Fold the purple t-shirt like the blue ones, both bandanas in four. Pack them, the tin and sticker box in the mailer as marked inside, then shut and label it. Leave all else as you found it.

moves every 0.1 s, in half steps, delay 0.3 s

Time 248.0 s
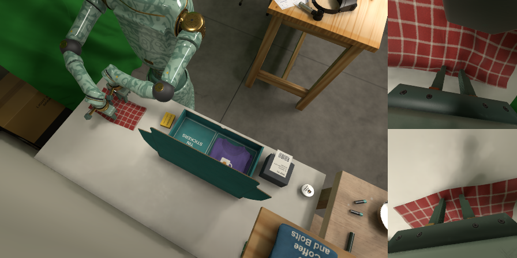C567 R395771380503600504412500548031e356710440 L406772407497600495412500547030e471703377

hold
hold
L500508500
R499508501503500500497 L500508500500500500496
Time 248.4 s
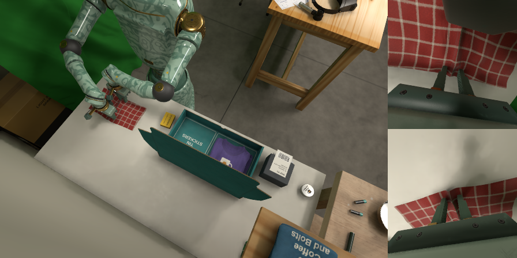C567 R395771380502600503412500548025e356710440 L406772407497600495412500548026e471703377

L501506499
hold
hold
R499506501500500500497
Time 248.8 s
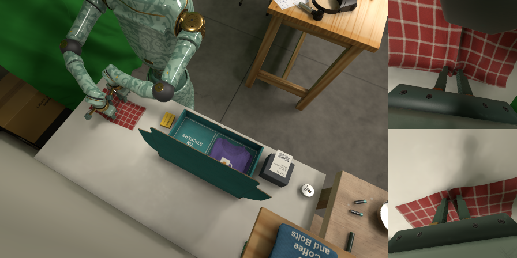C567 R395771380502600504412500548022e357710440 L406772407497600495412500548022e471703377

R499508501500500500490 L501508499
R499508501501500501497 L501508499500500500496
R499508501501500501506 L501506499
hold
hold
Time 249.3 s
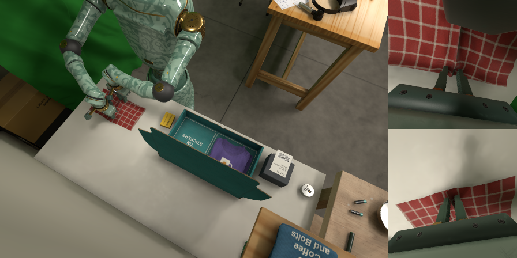C567 R395771380503600504412501548013e356710440 L406772407497600495412500548022e471703377

hold
R499506501 L500508500
hold
R499508501 L500506500
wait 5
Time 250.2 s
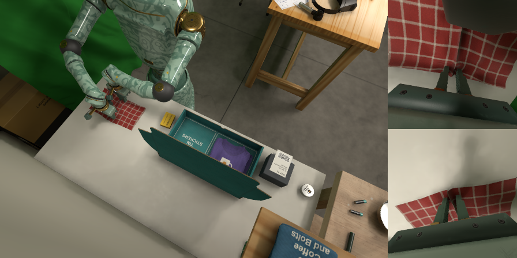C567 R395771380502600504412500548019e356710440 L406772407497600495412500548018e471703377

hold
hold
hold
L501508499
hold
L500506500
hold
hold
hold
hold
hold
hold
R499506501 L500508500
hold
R499508501
L500506500
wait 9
L500508500
hold
L500506500
hold
hold
hold
R499506501
hold
R499508501
hold
hold
L501508499
R499508501501500501496 L500508500500498500496
L500506500
hold
hold
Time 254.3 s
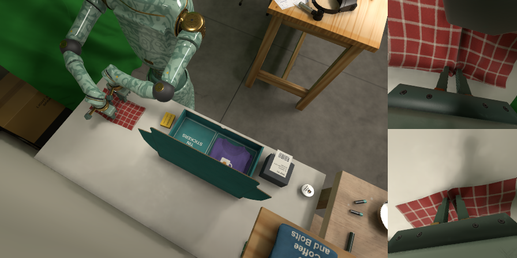C567 R395771380502600504412500548019e356710440 L406772407497600495412500548015e471703377

R499508501501500499496 L501506499500500500497
hold
L500508500501500499497
hold
R499508501501500501497 L500506500500500500500
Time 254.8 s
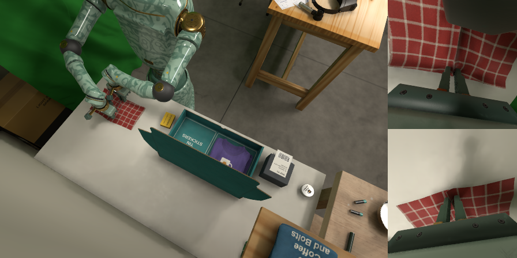C567 R395771380502600504412500547011e356710440 L406772407497600495412500547012e471703377

R499508501501500501506
hold
hold
R499506501500500500497 L501508499500500500497
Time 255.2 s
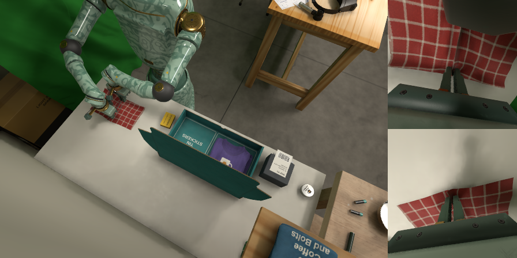C567 R395771380502600504412500547007e357710440 L406772407498600496412500548008e471703377

hold
R499508501500500500505 L501506501
hold
R499508501503502500495
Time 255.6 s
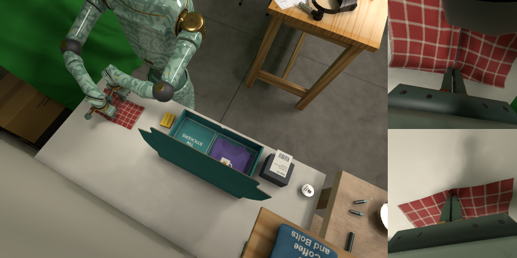C567 R395771380502600504412500547002e356710440 L406772407497600495412500548005e471703377

hold
R499508501500500500500 L500508500
hold
hold
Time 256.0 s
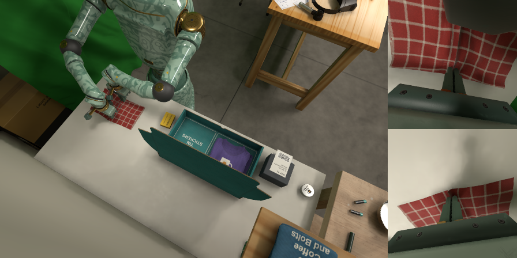C567 R395771380502600504412500548002e357710440 L406772407497600495412500548002e471703377

L500506500
hold
hold
R499506501
hold
R499508501
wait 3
L501508501
hold
hold
L500506500
hold
hold
R499506501
hold
R499508501
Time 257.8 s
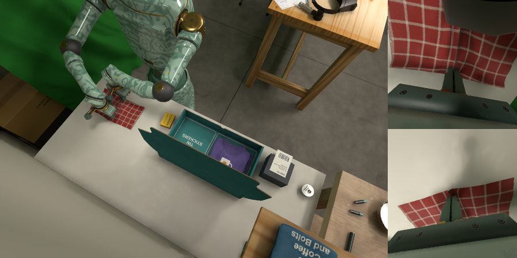C567 R395771380502600504412500548002e356710440 L406772407497600495412500548002e471703377

hold
hold
hold
L501508501
hold
hold
L500506500
hold
hold
R499506501
hold
R499508501
hold
hold
hold
L501508501
hold
hold
L500506500
hold
hold
R499506501
hold
R499508501
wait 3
L501508501
hold
hold
L500506500
hold
hold
R499502501 L503500500
R499494501 L503494500
R500482500 L500482500
R500472500501500501500 L501472501
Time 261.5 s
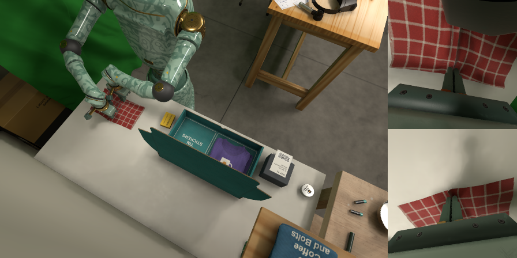C567 R395771380502600504412500548002e356710440 L406772407498600495412500548002e471703377

R500468500 L501468501
R500466500 L500466500
R500466500501500499500 L500466503
R500466500 L500466503
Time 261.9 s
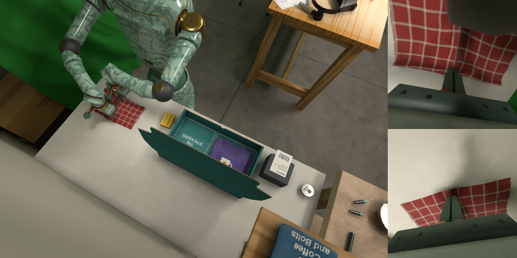C567 R395768380502600505412500548002e356708439 L406769407498600495412500548002e471700376

R500468500 L501468501
R499466499 L501468501
R500468500 L500468503
R500472500 L500470503
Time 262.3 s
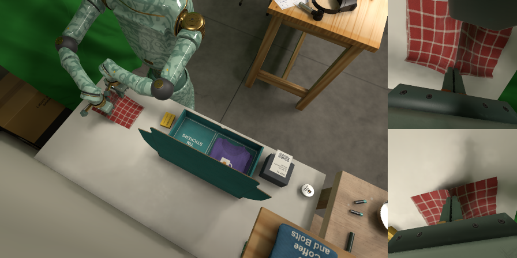C567 R395761380503600505412500548002e355704438 L406761407497600495412500547002e471695375

R500478500 L500476503
R500484500 L501484501
R500490500
hold
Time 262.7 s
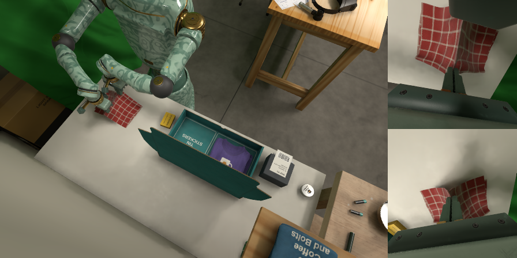C567 R395754380502600505412500548002e354699438 L406754407498600495412500548002e471689374

hold
hold
hold
R500488500500498500500 L500486503500498500500
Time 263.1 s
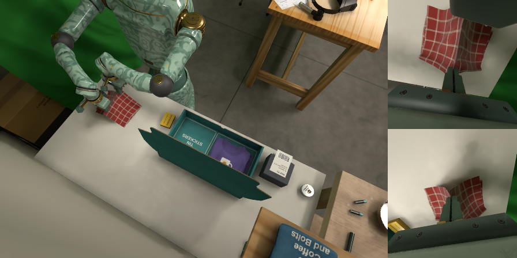C567 R395752380503600505412500548002e353698438 L406753407498600495412500547002e471688374

R500472500500496500500 L500470503500496500500
R501454501499494501500 L501454501500494500500
R501444501499494501500 L501444501501494499500
R500444503500494500500 L501444501501496499500e503466500
R500450503499498499500 L501450501
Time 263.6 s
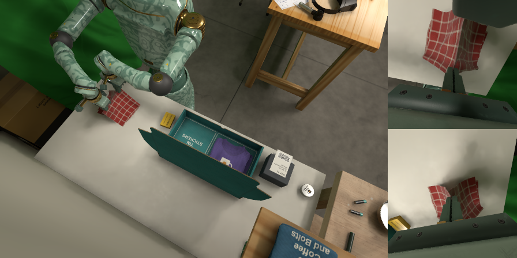C567 R395748380502600505411500546002e353696437 L406748407498600495411500546002e471685374

R500460503499510499500 L504462498500510500500
R497468506500520500500 L506468497500520500500
R495472509500526500500 L510472496500524500500
R493474510500526500500 L514474494500526500500
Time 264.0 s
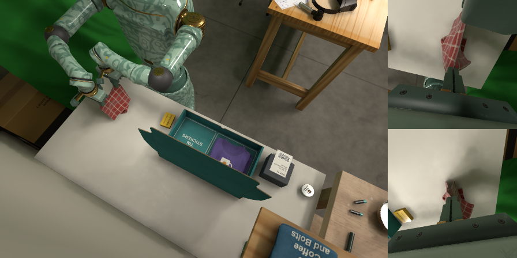C567 R395736380502600504410500544002e352689437 L407737407498600496410500544002e471677374

R495476511500526500500 L514476494500526500500
R492476512500526500500 L515478493500526500500
R490480513500526500500 L517480491500526500500
R490482513500526500500 L517482491500526500500
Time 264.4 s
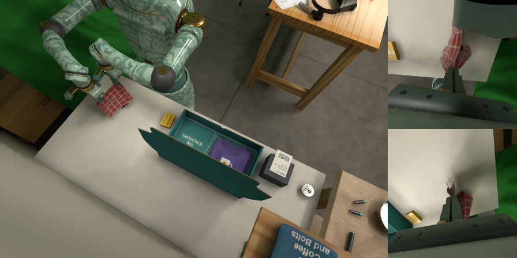C567 R393730382503600504420500560002e350683438 L409731406497600496420500560002e474674373

R493484513501526501500 L515484493500526500500
R493484513503524500500 L514484491500524500500
R495486511500526500500 L514486494500524500500e517508494
R497486511500526500500 L513488495500526500500e513510495
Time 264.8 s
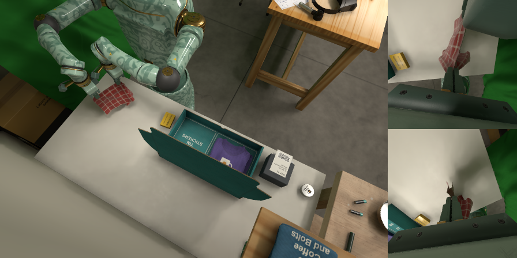C567 R391726384504600503434500575002e346678441 L412727404496600497434500575002e479674372

R497488511500526500500 L511488494499526499500e513506495
R497488511500526500500 L510488493499526499500
R497488511500526500500 L508488494500524500500
R500488511500524500500 L508488494500524500500
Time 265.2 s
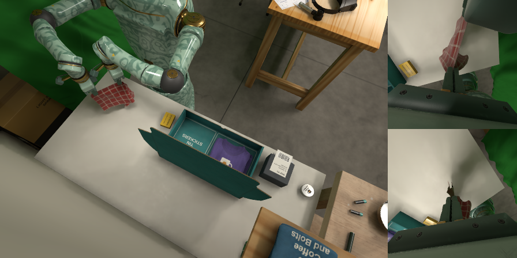C567 R390723387504600503450500587002e344674443 L415724402495600498450500587002e482675370

R500490511500524500500 L508490491500526500500
R499490513500526500500 L508490491500526500500
R500488514500526500500 L505488491500526500500
R502488513500526500500 L505488491500526500500
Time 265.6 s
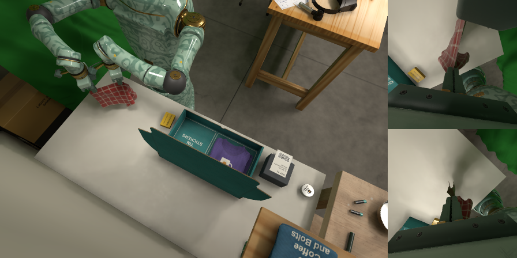C567 R390721390505600502470500595002e342670446 L417721400495600499470500596002e485676370

R502490513499526501500 L507490490500524500500
R503492514500526500500 L505490489500524500500
R502492516500526500500 L503492489499526499500e501512499
R502490516500526500500 L503492489500526500500
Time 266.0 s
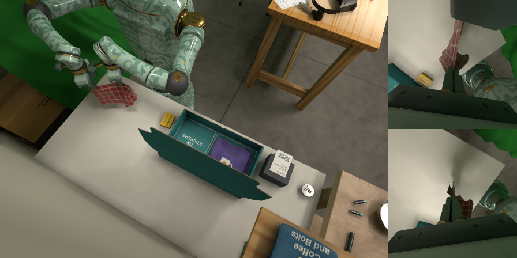C567 R390719392505600500488500599002e341667447 L418719398495600500488499599002e486677369

R503492514500524500500 L503492489500526500500
R505492515501524501500 L504492487500524500500
R505494515501526501500 L503494489500524500500
R505494515500526500500 L501494487500526500500
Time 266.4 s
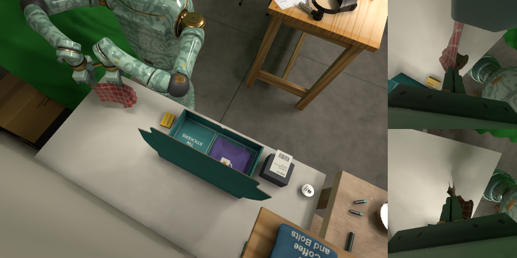C567 R391717395505600499508501600002e339664450 L419717395495600501507499600002e488679369

R506494517500526500500 L500494486500526500500
R507494515500526500500 L501496487497526500500
R507496515501524499500 L500498489497524500500
R506498514500522500500 L500498489500522500500
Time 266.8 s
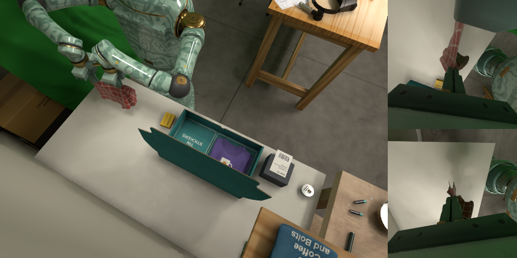C567 R392716398505600498527500596002e339660452 L419716392495600502527499596002e488680369

R503498511500518500500 L500498492500518500500e500514500
R503498508500512500500 L500498494500512500500
L500498497
R500500503
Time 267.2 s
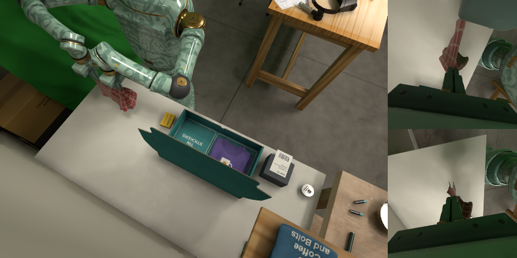C567 R393716402505600497545500589002e339657454 L419715389495600503545500589002e488683369

hold
hold
hold
hold
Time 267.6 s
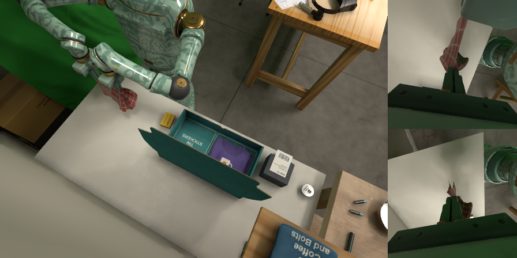C567 R393716402505600497547500588002e339656454 L419715389495600503547500588002e488684369

R500500500 L503500500
R506506497 L508506497
R511514494 L514514494
R517524491 L521526490
R521534490500500500500 L525534488
R520540491 L524540490499500499500
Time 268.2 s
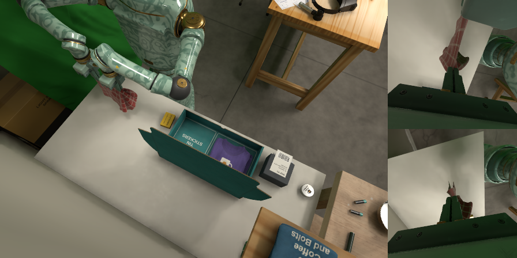C567 R394717402505600497547500588002e339657453 L419716388495600503547499588002e488684369

R515542493 L518542492
R507542496 L511544494e514544505
R500544500 L504544498
R493546504 L497546503
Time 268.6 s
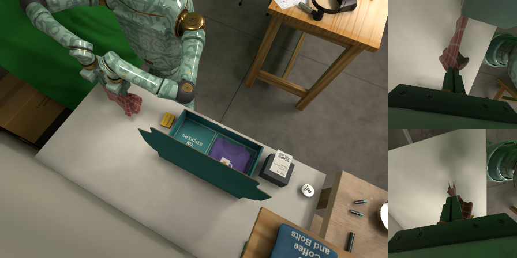C567 R399724399505600498547500588002e341660449 L424724386496600503547500588002e494690368

R487548507 L492546506
R483548512 L486546509
R480546512 L485544510
R476542513 L480542512e483542515
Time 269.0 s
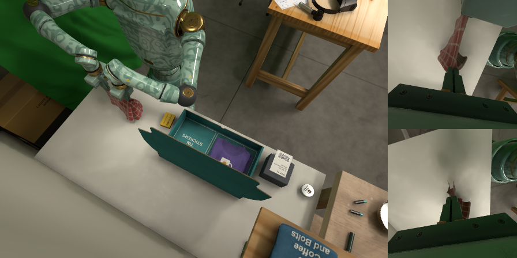C567 R398735399505600497547500588002e341668447 L423736386496600503547500588002e494701370

R475540515501500501500 L478540512
R472538518 L476538513
R469536518 L474536516
R465534519 L469534518
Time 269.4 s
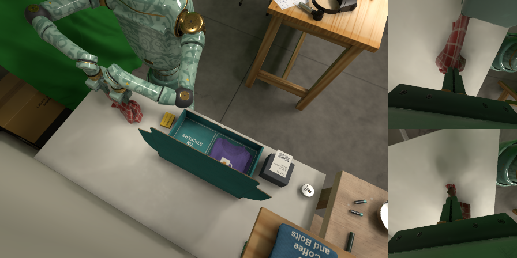C567 R395744402505600497547500588002e338673449 L420744388496600503547499588002e492707372

R464532521 L466530518
R464532521 L468530519
R462530522 L468530519
R462530522 L466530518e468528525
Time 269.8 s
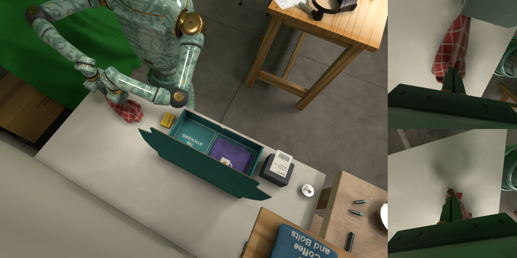C567 R388751405505600498548500588002e334678453 L413752392496600503547499588002e486714376

R462528522 L466526518
R464526521 L468524519
R465522519 L469522518
R471516516 L476518513
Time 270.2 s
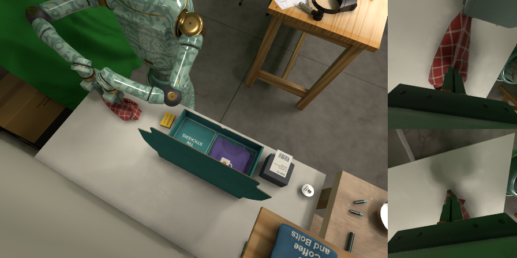C567 R380758409505600498548500588002e329683460 L405758396496600503547499588002e479719381

R478512512 L483510509
L493504504
hold
R497500503
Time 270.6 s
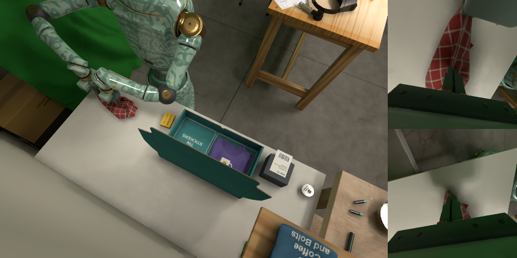C567 R374762412505600497548500588002e326686466 L399762399496600503547499588002e473722385

hold
L500498500
hold
hold
hold
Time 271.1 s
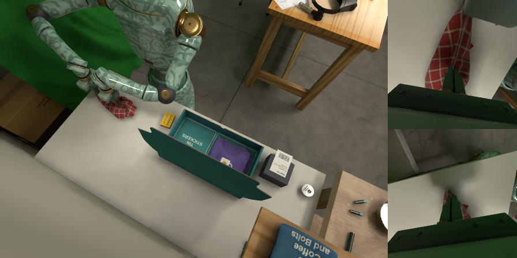C567 R373763413505600497548500588002e325686467 L398763400495600503547500588002e472722386

L503500500500500500505
hold
L501498499500500500506
hold
L501498501497500500504
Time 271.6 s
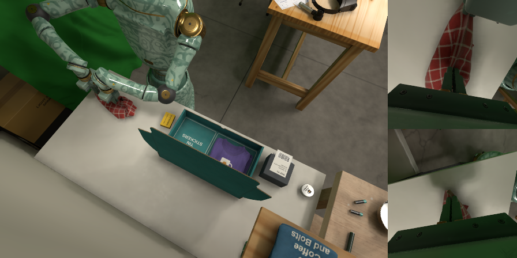C567 R373763413505600498548500588002e325686467 L399763399495600503547500588004e472722386

L501498501
L500496500500500500500
L500488500
L501480501500500500507
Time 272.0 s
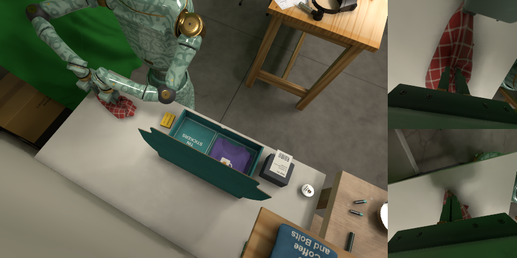C567 R373763413505600498548500588002e325686467 L399763399495600502547501588014e472722386

L506470500
L508460497500500500505
L514464491
L521474487500500497506
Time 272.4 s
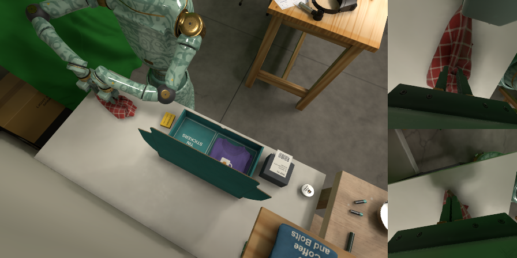C567 R373763413505600498547500588002e325686467 L399760399496600502547500588021e471720385

L531482482498500496500
L540486475497500494505
L546490472e538492484
L547496473498500496503e541498486
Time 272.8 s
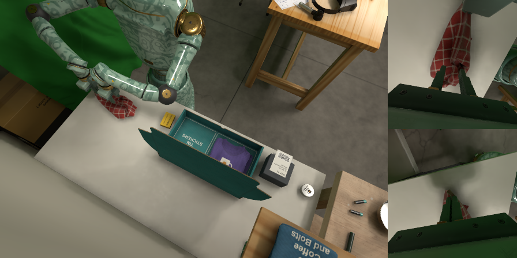C567 R373763413505600498547500588002e325686467 L404753396497600501547500588032e475714380

L545502476e539502488
L542508479499500499503
L539514479
L538518481
